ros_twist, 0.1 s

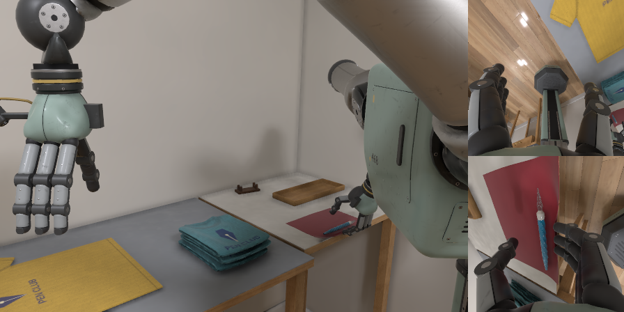R 51 -524 22, 32 -37 -87, -57 66 -49, 60, tips 0 -57 145, 23 21 146, 0 21 146, -23 21 147. L 603 125 335, 0 0 -100, 0 -100 0, 126, tips 0 76 145, 23 -74 147, 0 -74 147, -23 -74 147. Base. Camera 354 606 521, 5 -97 -24, -100 -5 0

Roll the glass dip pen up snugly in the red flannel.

right_twist: {linear: {x: -0.016, y: 0.017, z: 0.022}, angular: {x: 0.09, y: 0.03, z: 0.00}}
right_gripper: {position: 0.061}
right_thumb: {thumb_x: 0.000, thumb_y: 0.000, thumb_z: 0.000}
right_index: {index_x: 0.000, index_y: 0.000, index_z: 0.000}
right_middle: {middle_x: 0.000, middle_y: 0.000, middle_z: 0.000}
right_ring: {ring_x: 0.000, ring_y: 0.000, ring_z: 0.000}
left_twist: {linear: {x: 0.000, y: 0.000, z: 0.000}, angular: {x: 0.00, y: 0.00, z: 0.00}}
left_gripper: {position: 0.126}
left_thumb: {thumb_x: 0.000, thumb_y: 0.000, thumb_z: 0.000}
left_index: {index_x: 0.000, index_y: 0.000, index_z: 0.000}
left_middle: {middle_x: 0.000, middle_y: 0.000, middle_z: 0.000}
left_ring: {ring_x: 0.000, ring_y: 0.000, ring_z: 0.000}
cmd_vel: {linear: {x: 0.000, y: 0.000}, angular: {z: 0.00}}
